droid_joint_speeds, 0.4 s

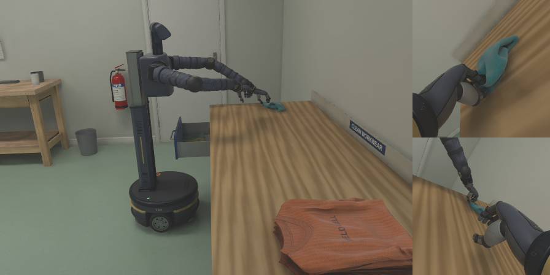R joints 82 43 -94 91 107 -20 -25, 625 -62 944, 23 37 -90, 50 75 43, 36, tips 15 21 124, 21 72 125, 4 72 125, -13 73 121, -28 74 109. L joints 88 18 -137 43 70 -12 59, 801 247 820, 26 5 -96, -96 10 -25, 6, tips 16 -42 120, 21 -61 124, 4 -65 124, -12 -64 122, -28 -66 109. Torso joints 664. Base. Camera 479 -2319 1490, -5 94 -34, 100 4 -4

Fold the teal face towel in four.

[0.00, 0.00, 0.00, 0.00, 0.00, 0.00, 0.00, 0.63, 0.000, 0.000, 0.000, 0.000, 0.000, 0.000, 0.000, 0.000, 0.000, 0.000, 0.000, 0.000, 0.000, 0.000, 0.000, 0.00, 0.00, 0.00, 0.00, 0.00, 0.00, 0.00, 1.00, 0.000, -0.009, -0.001, -0.002, 0.009, -0.001, 0.000, 0.009, 0.000, 0.000, 0.011, 0.000, 0.000, 0.011, 0.000, 0.000, 0.000, 0.000, 0.000]
